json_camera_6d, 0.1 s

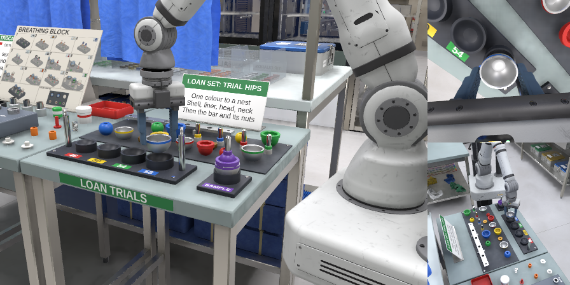R -124 -12 920, -2 94 33, 92 -11 37, 57. Camera 359, 2 -95 -32
{"arm": {"position": [-0.124, -0.012, 0.920], "rotation": [-0.384, -0.312, 0.869, 0.923, -0.108, 0.369], "gripper": 0.057}}

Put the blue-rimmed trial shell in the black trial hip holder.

{"arm": {"position": [-0.123, -0.003, 0.920], "rotation": [-0.384, -0.308, 0.870, 0.923, -0.108, 0.369], "gripper": 0.050}}
